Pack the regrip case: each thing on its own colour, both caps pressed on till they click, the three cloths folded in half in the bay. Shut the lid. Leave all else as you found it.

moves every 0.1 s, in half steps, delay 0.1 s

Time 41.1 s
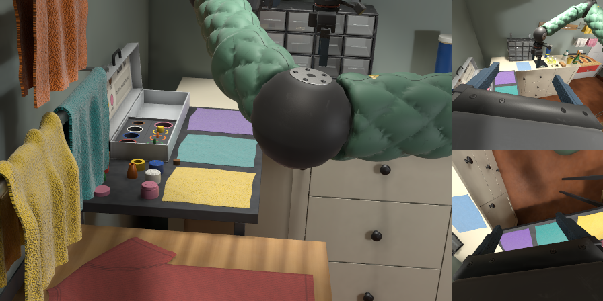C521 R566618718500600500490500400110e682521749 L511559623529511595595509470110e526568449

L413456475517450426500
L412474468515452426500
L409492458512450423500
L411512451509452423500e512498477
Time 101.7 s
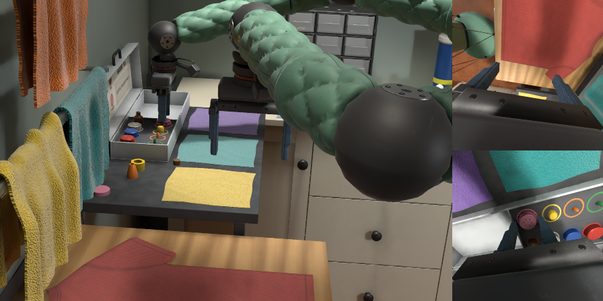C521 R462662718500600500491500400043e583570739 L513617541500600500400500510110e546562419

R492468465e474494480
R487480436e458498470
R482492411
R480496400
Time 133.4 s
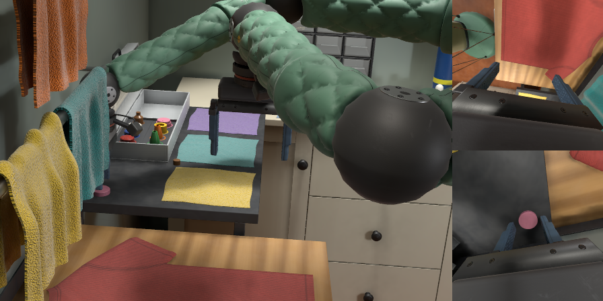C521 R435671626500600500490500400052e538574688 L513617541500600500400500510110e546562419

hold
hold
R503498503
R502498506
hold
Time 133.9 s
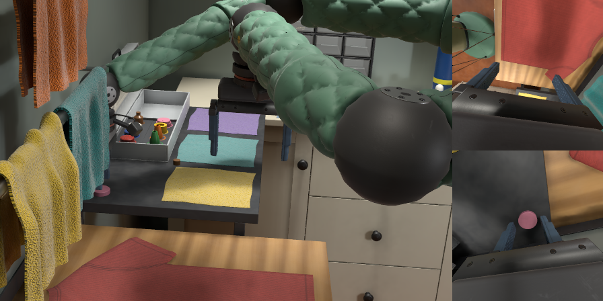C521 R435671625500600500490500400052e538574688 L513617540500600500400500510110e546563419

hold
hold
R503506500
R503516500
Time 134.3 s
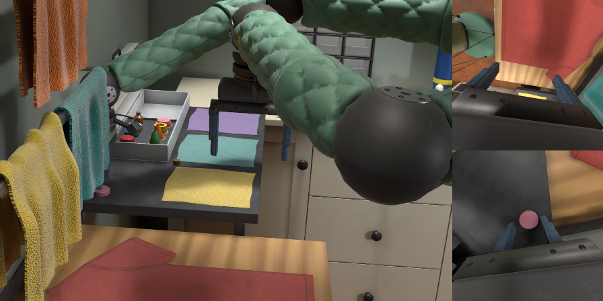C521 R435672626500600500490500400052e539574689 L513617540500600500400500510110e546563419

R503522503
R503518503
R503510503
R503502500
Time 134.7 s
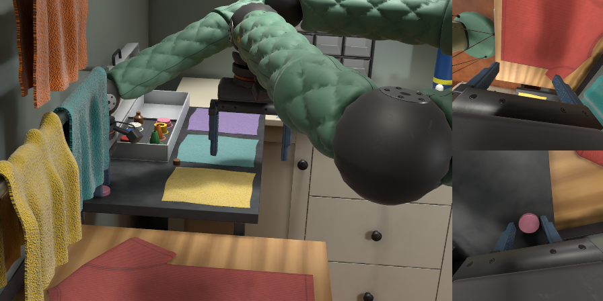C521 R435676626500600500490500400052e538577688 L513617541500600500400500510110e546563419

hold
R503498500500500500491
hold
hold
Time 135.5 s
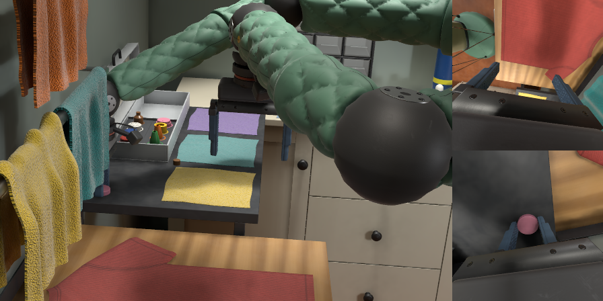C521 R435677626500600500490500400041e538577688 L513617541500600500400500510110e546563419

hold
R503496500500500500491
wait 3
R503476503
R503454503e494490487 Le492506509
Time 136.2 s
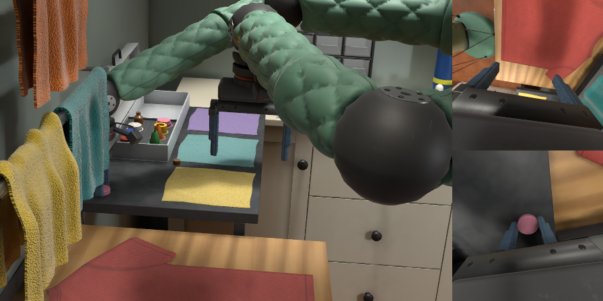C521 R435676626500600500490500400041e538577688 L513617540500600500400500510110e546563419

R501442502e497482490
R503442500e496482488
R503444500
R504448505
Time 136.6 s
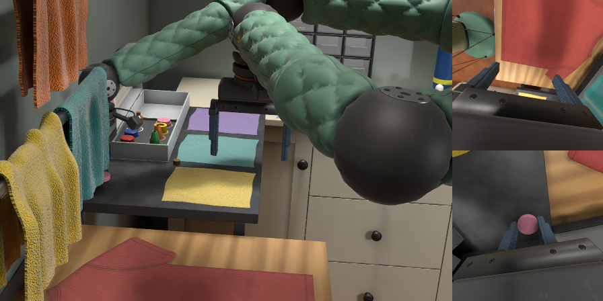C521 R435667626500600500490500400041e539571689 L513617541500600500400500510110e546563419

R511458522
R518472542
R523480554
R524482555e516500526
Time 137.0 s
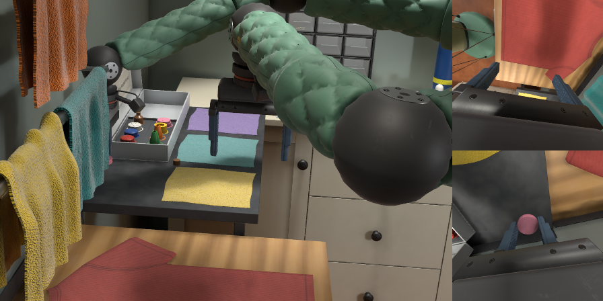C521 R436659630500600500490500400041e542567694 L513617540500600500400500510110e546562419

R526482554e513498523
R524482555e515502524
R527488571e522506534
R528492591e530510543
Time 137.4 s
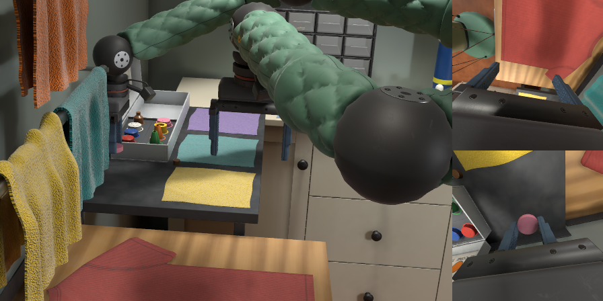C521 R441655641500600500490500400041e547564703 L513617541500600500400500510110e546563419

R531496598e535510546
R531496601e533512543
R531498598e533514540
R531500598e533512537
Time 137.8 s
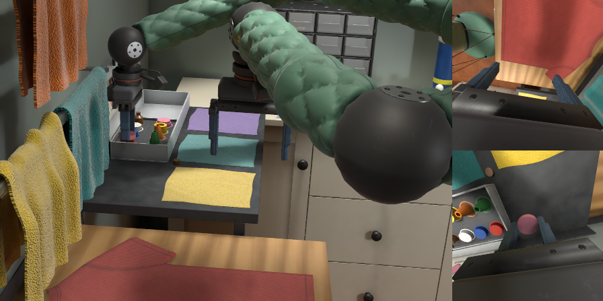C521 R446655661500600500490500400041e557564715 L513617541500600500400500510110e546562419

R530498600e535510536
R530496597e532514533
R531496598e535514533
R530496597e531512529
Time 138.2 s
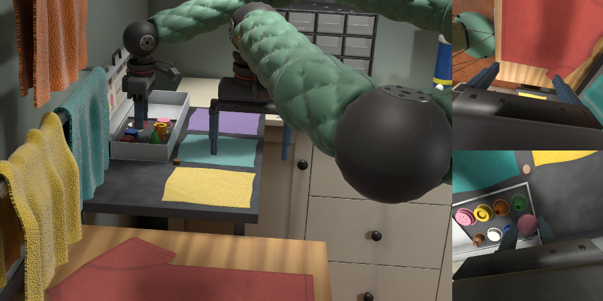C521 R452655682500600500490500400041e567564726 L513617541500600500400500510110e546563419

R531496598e530512527
R530498594e526512523
R524502574
R517506553
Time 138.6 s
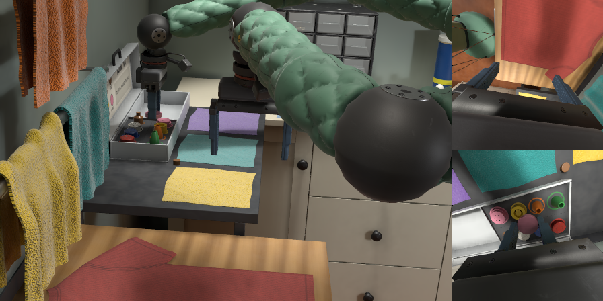C521 R458655702500600500490500400041e577565735 L513617541500600500400500510110e546563419

R514510540
R514512540
R514512540
R514512540
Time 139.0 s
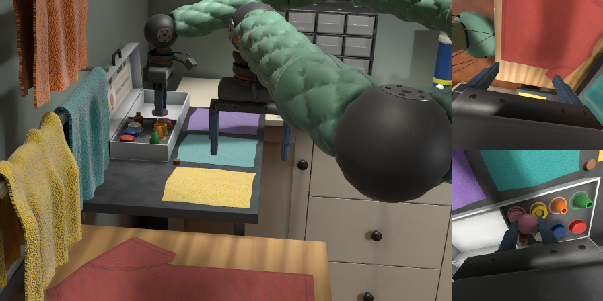C521 R461658714500600500490500400041e582568739 L513617541500600500400500510110e546563419

R510512525
R505512506
R502506496
hold
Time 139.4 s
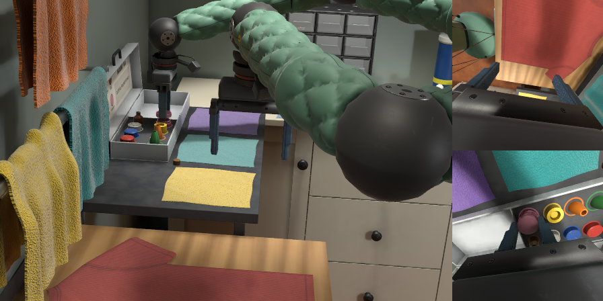C521 R463662718500600500490500400041e583569740 L513617541500600500400500510110e546563419

hold
hold
hold
R502496499
R502496496
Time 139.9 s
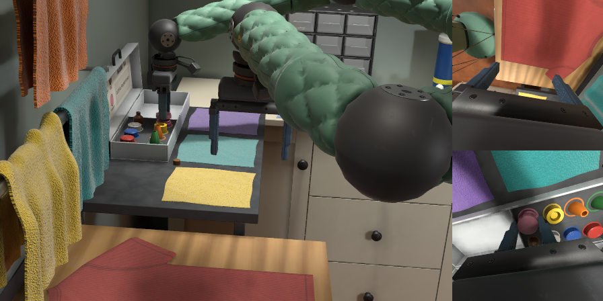C521 R463662718500600500490500400041e583569740 L513617541500600500400500510110e546563419

R501496494e480500485
hold
hold
hold
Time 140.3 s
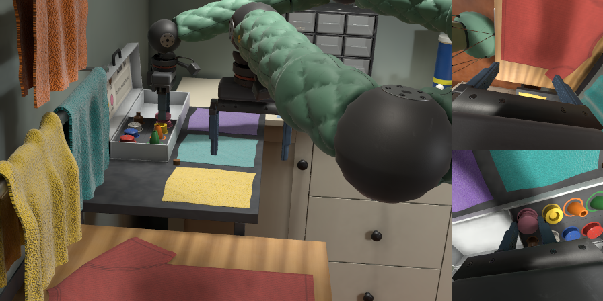C521 R462662718500600500490500400041e583568739 L513617541500600500400500510110e546563419

hold
R503498497
hold
R502502496
R502504496
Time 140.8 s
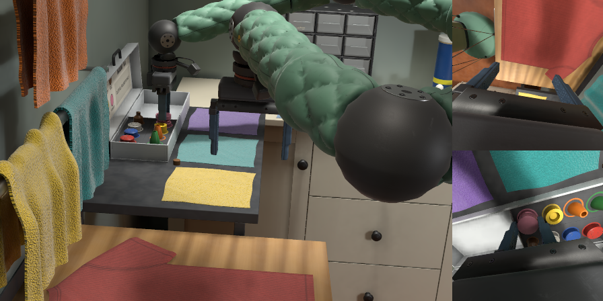C521 R462662718500600500490500400041e583569739 L513617541500600500400500510110e546563419

R503506497
R503504497
R503504497
R502508499
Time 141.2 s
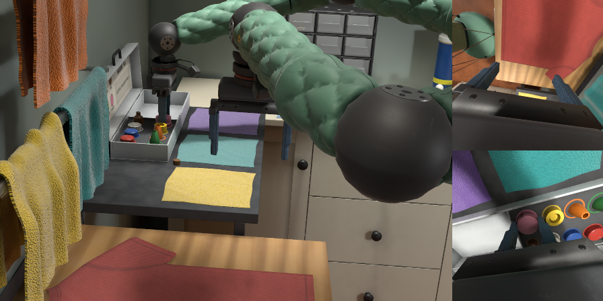C521 R463664717500600500490500400041e582569739 L513617541500600500400500510110e546563419

R502510499
R503506497
R503510497
R503514497
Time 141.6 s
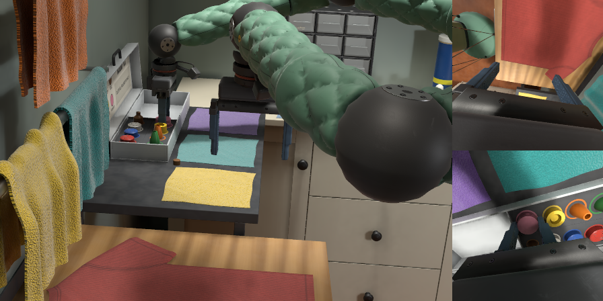C521 R462665718500600500490500400041e582570739 L513617541500600500400500510110e546563419

hold
hold
R504518499
R504520499
R504522499
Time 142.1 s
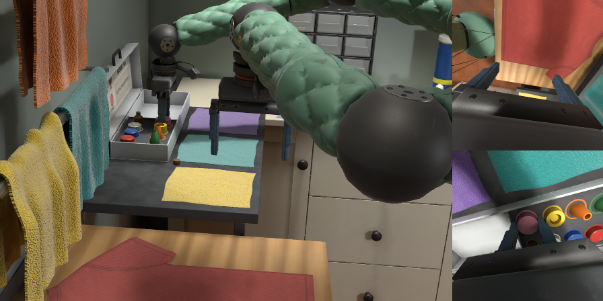C521 R462665718500600500490500400041e582570739 L513617541500600500400500510110e546563419

R503524497
R503526497
R503528497
R504528499
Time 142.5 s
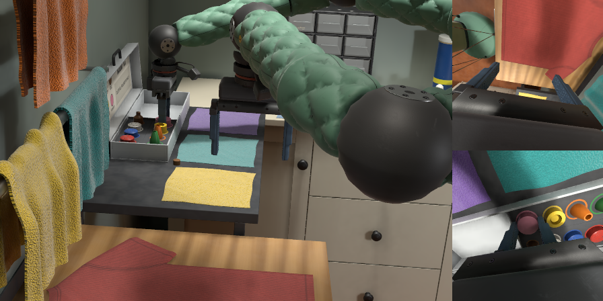C521 R462665718500600500490500400041e582571739 L513617541500600500400500510110e546563419

R504528499
hold
hold
R504518499
R503512497
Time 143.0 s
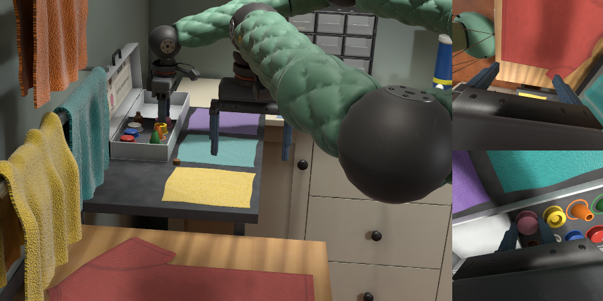C521 R462666718500600500490500400041e581571738 L513617541500600500400500510110e546563419

R503504497
R503498497
R503490497
R503486497
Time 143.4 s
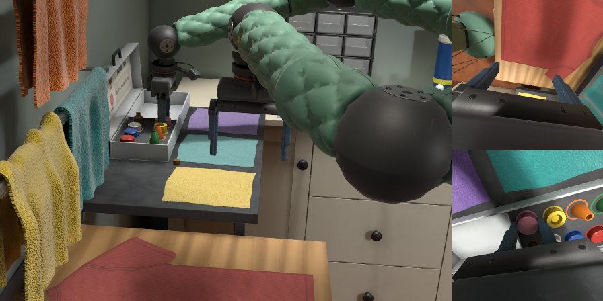C521 R462666718501600500490500400041e582571739 L513617541500600500400500510110e546563419

R503484497e483496488
hold
hold
hold
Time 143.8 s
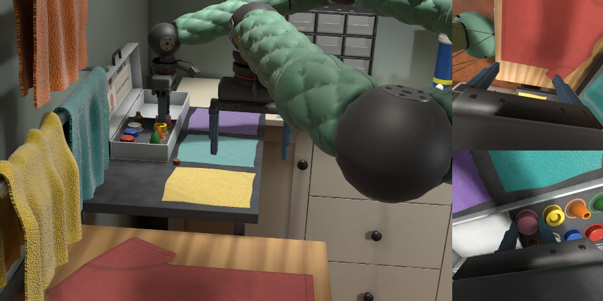C521 R462664718500600500490500400041e582569739 L513617541500600500400500510110e547563419

hold
R502500499
R503502497
R503504497
R503504497
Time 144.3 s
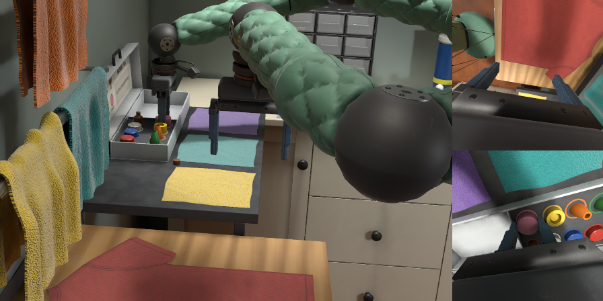C521 R462665718500600500490500400041e582570739 L513617541500600500400500510110e546563419

hold
R502498499500500500510
R502498499500500500505
hold
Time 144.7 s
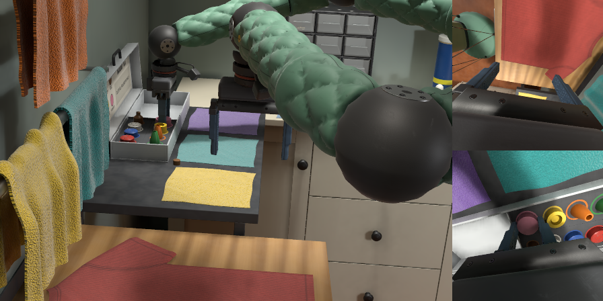C521 R462666718500600500490500400041e582570739 L513617541500600500400500510110e546563419

hold
hold
hold
R503482497
R503470497
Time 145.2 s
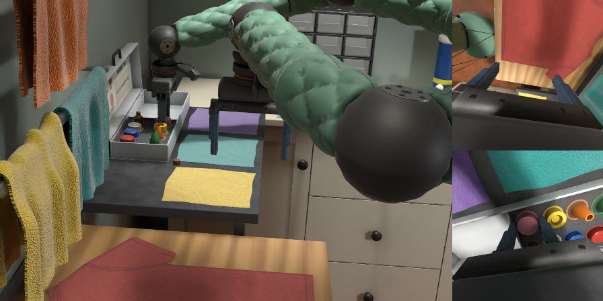C521 R462666718500600500490500400046e582570739 L513617541500600500400500510110e546563419

R502464499
R505466496501500502491
R518460488
R534456475501500504500e515482509
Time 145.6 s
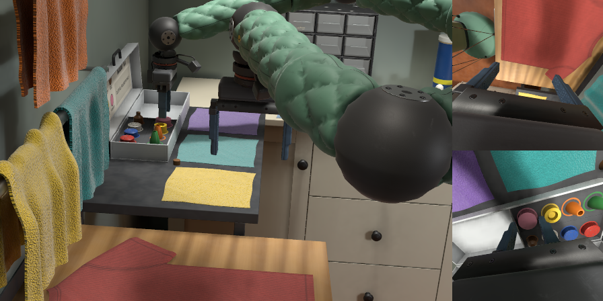C521 R464658717499600500490500400038e585567741 L513617541500600500400500510110e546563419

R535470451501500504491
R527488429501500504500
R519500412501500504497
R516500412499500506500e479498486
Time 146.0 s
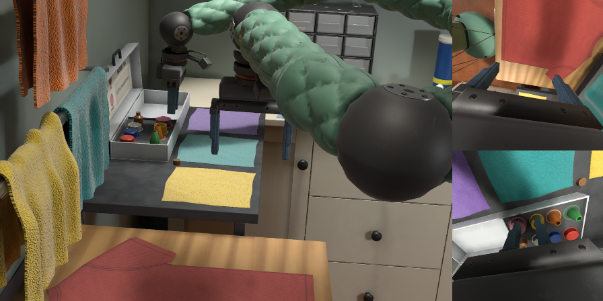C521 R469655704496600501490501400026e588565742 L513617541500600500400500509110e547563419

R517500414e477496485
R520498417500500503500e473498483
R520498417501500504500e473500483
R520500417499500506500e473504483
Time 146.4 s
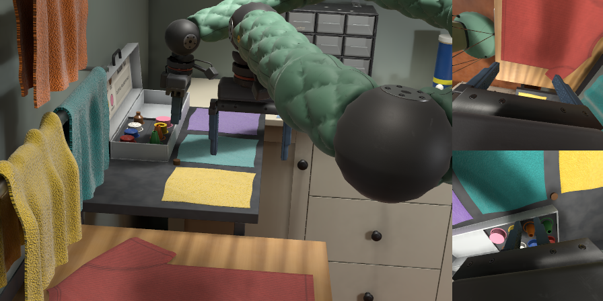C521 R473656689493600501490500400026e587563741 L513617541500600500400500510110e546563419

R514510432e468508480
R508520450500500503500e468510480
R504524461
R505528465500500503500
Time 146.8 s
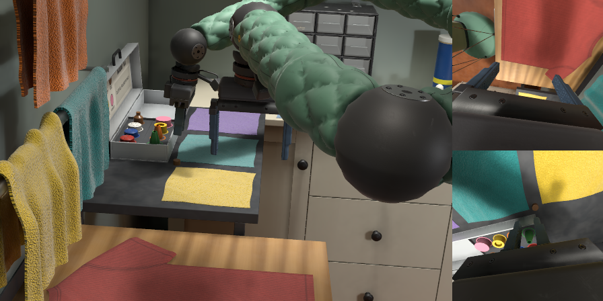C521 R475660675491600501490500400026e583564739 L513617541500600500400500510110e546563419

R504532476
R501536489
R498538494
R498534494
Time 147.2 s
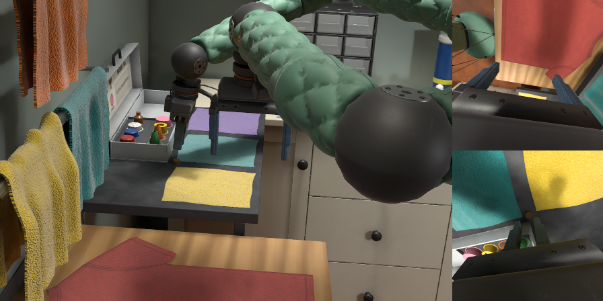C521 R475667672490599501490500400026e580567737 L513617541500600500400500510110e546563419

R499522496e476510483
Re481504487
hold
hold
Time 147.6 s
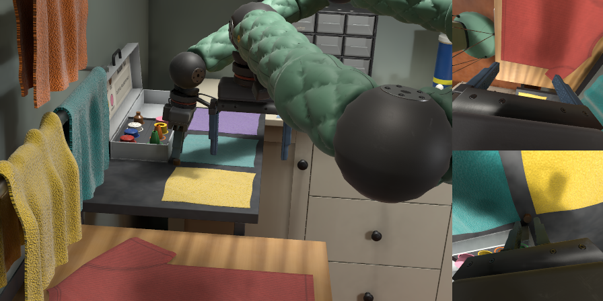C521 R474671672490599501490500400026e579568736 L513617541500600500400500510110e546563419

R504506499
R504516499
R502522499
R502518499
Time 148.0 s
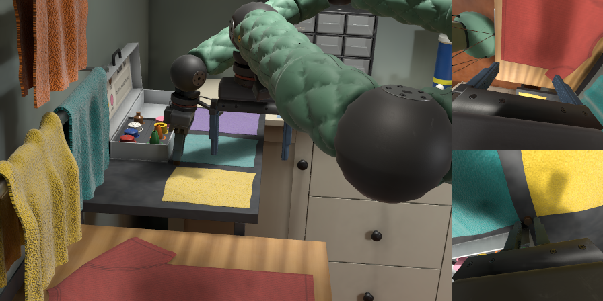C521 R475673672490599501490500400026e579569736 L513617541500600500400500510110e546563419

R502510499
hold
R502496499
R504496499500500500474
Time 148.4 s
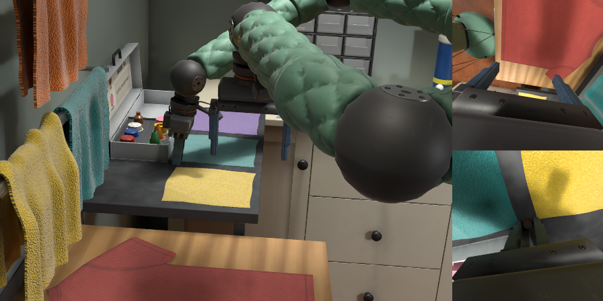C521 R474676672490599501490500400026e578571736 L513617541500600500400500510110e546563419

hold
hold
hold
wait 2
R502474499
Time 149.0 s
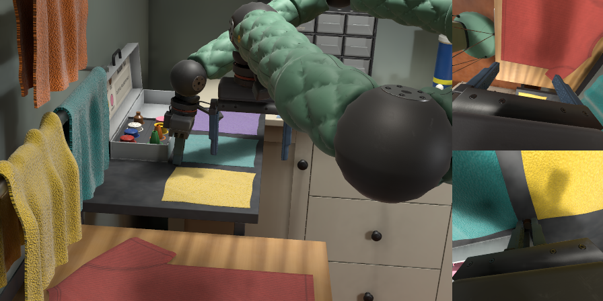C521 R475676672490599500490499400017e578571736 L513617541500600500400500510110e546563419

R502452499
R502438499e496478495
R502440499e495474494
R500440497
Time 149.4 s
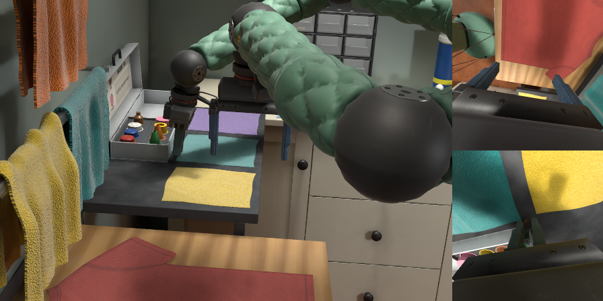C521 R475668672490599500490499400017e580567737 L513617541500600500400500510110e546563419

R500444500
R499454511
R495466522
R492472528
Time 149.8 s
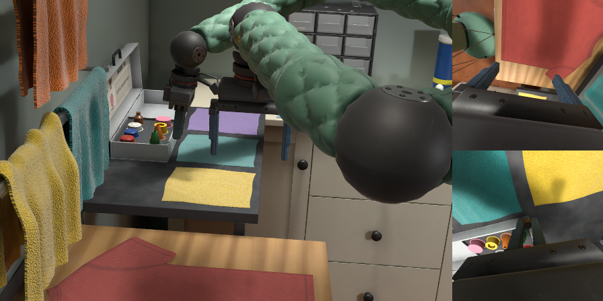C521 R474658673490599501490500400017e582563738 L513617541500600500400500510110e546563419

R488474533
R475482551
R459492570e484508490
R450498582e477506485
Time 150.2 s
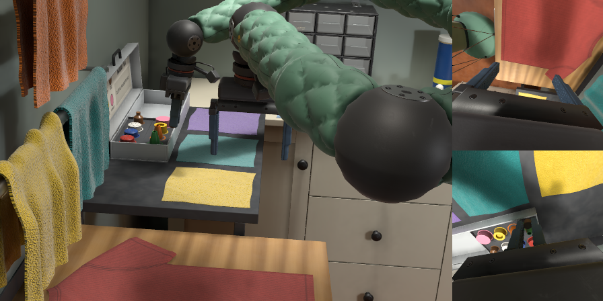C521 R469653683490600500490499400017e583563739 L513617541500600500400500510110e546563419

R449496580
R450496582
R449496580
R449496583
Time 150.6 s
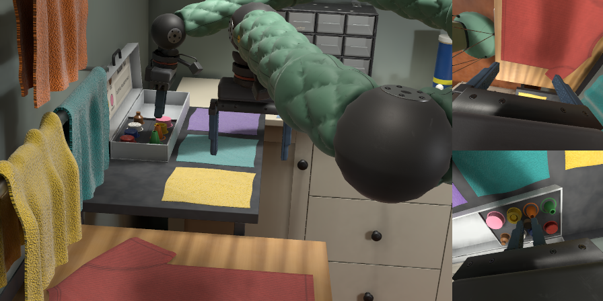C521 R460653698490600500490499400017e582564738 L513617541500600500400500510110e546563419

R451496576e458518470
R464498560e459516472
R474502544e463516473
R479504535
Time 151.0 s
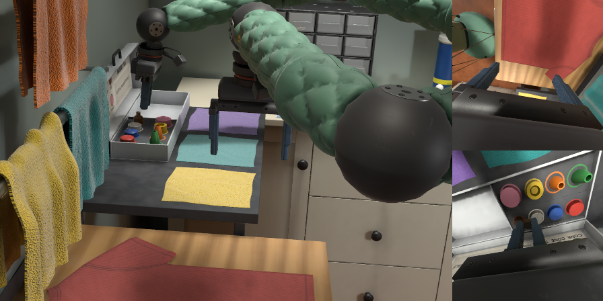C521 R449654715490600500490499400017e576567734 L513617541500600500400500510110e546563419

R481504531
R488508520
R497512505
hold
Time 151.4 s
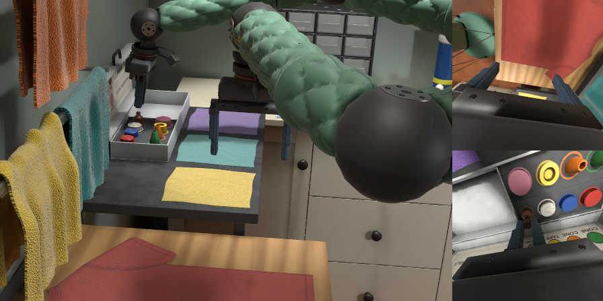C521 R445655720490599500490499400017e574569733 L513617541500600500400500510110e546563419

hold
hold
hold
R502498499
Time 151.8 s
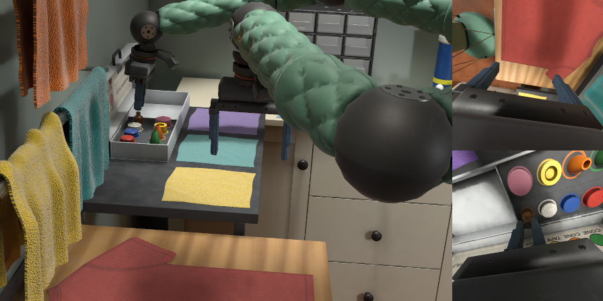C521 R445657720490599500490499400017e574569733 L513617541500600500400500510110e546563419

R503502497
R502504496
R502504496
R502506499
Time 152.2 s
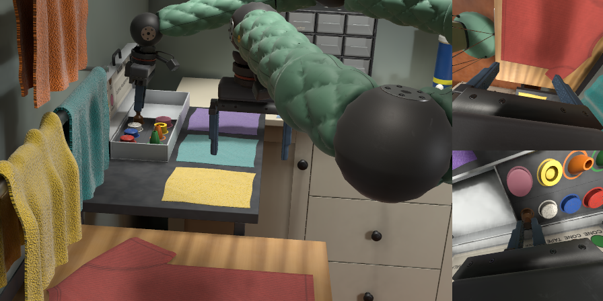C521 R445658720490599500490499400017e574570733 L513617541500600500400500510110e546563419

R503506497
R503506497
R503508497
R502506499
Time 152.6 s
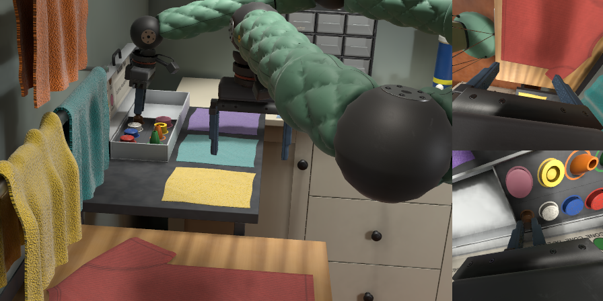C521 R445660720490599500490499400017e574571733 L513617541500600500400500510110e546563419

R503506497
R503510497
R503514497
R503516497
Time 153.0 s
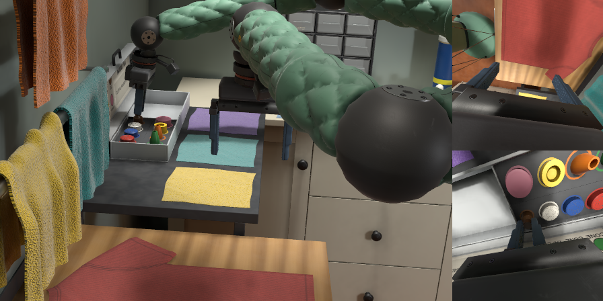C521 R445660720489599501490500400017e574572732 L513617541500600500400500510110e546563419

R504520499
R504522499
R504524499
R504526499
